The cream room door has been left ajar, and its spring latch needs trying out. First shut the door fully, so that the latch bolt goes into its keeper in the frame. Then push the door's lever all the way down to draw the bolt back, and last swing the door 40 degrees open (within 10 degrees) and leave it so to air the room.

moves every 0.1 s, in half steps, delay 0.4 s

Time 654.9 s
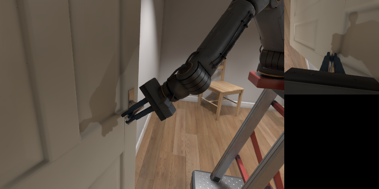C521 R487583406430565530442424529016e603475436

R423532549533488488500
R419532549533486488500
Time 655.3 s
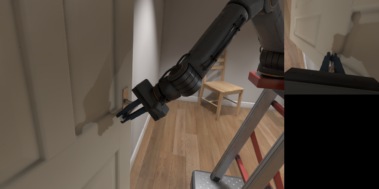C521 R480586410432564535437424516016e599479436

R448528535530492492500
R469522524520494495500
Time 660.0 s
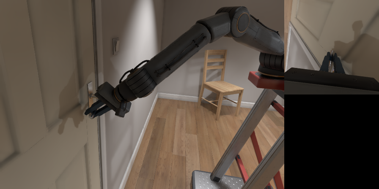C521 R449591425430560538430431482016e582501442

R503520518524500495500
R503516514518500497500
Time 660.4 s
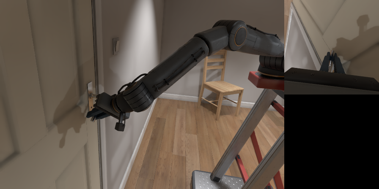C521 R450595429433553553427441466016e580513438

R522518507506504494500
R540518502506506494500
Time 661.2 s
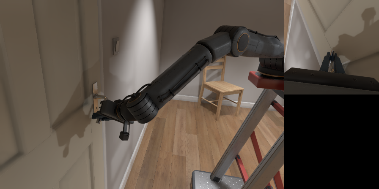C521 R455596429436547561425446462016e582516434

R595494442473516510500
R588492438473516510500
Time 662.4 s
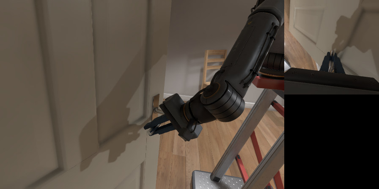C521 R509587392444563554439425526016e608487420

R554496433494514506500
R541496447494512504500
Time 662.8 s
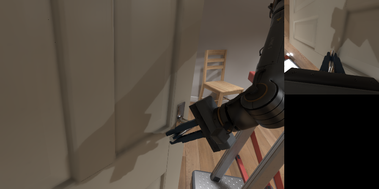C521 R525584375444564552453424544016e617487413

R513496479496506504528
R507496488
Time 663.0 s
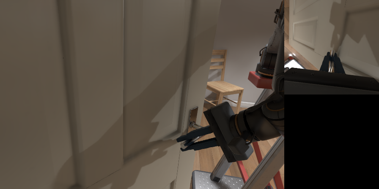C521 R531584367446564555456423547016e620492409

R502496494496504504500
hold
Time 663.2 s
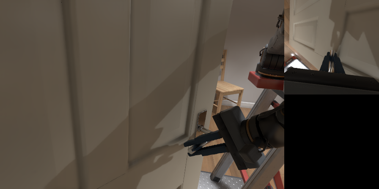C521 R535584363448565556458424549016e621496406

hold
R502500500500500502500
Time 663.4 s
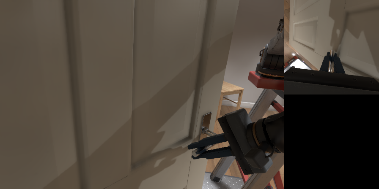C521 R537584360449565557459424550016e621498404

hold
R500500500
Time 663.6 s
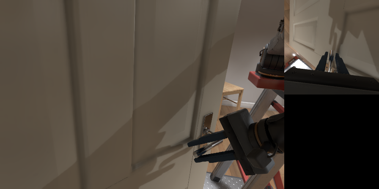C521 R537583360449565557460424551043e621499404

hold
hold
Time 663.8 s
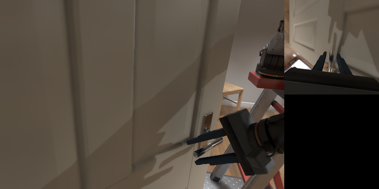C521 R537583360449565557461424552044e621499404

hold
R513486487
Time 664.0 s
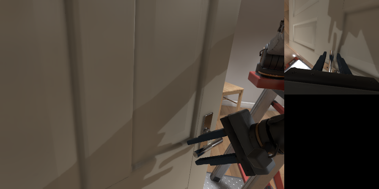C521 R537583360449564557461423551044e622499404

R526468472500498500500
R537450454500488500500
R543440445500476500540
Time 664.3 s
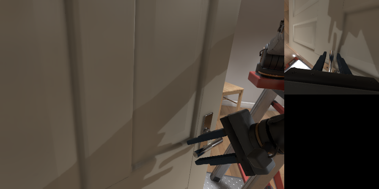C521 R537583360449564557461423551044e622499404

R546436439500468500540
R544438439500466500540
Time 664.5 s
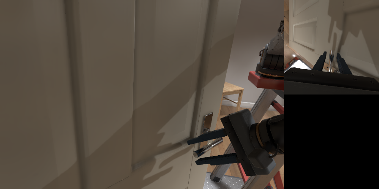C521 R538582359449564557461423551044e622499404

R535450450500468500540
R526464464500472500540
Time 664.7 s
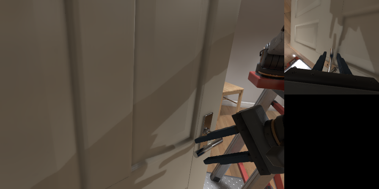C521 R541577354447564555459423550044e625497403

R511482483500484498540
R504494494500494498524
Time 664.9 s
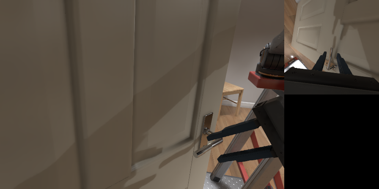C521 R546570347441564549454423545044e630491403

hold
hold
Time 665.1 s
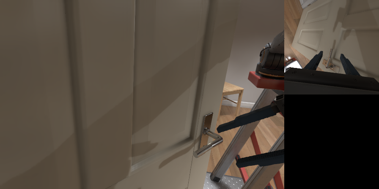C521 R551565341435564541449423539084e635486404

hold
hold
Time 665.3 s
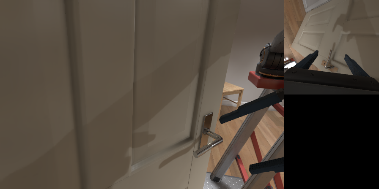C521 R552562339433564537446423535124e637483406

hold
hold
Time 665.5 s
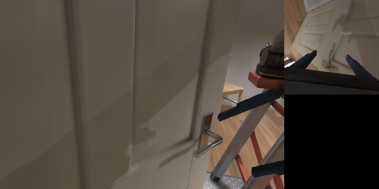C521 R552562339433565536445424535128e637483406

hold
hold
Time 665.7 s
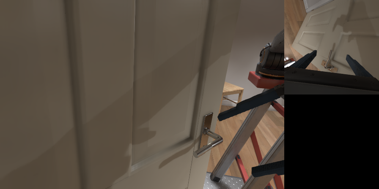C521 R552562339433565536445424535128e637482406

hold
hold
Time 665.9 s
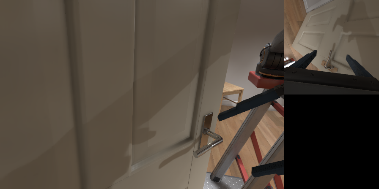C521 R552562339433565536445424535128e637483406

hold
hold
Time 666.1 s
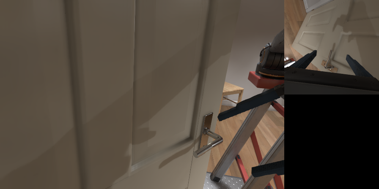C521 R552562339433565536445424535128e637483406

done
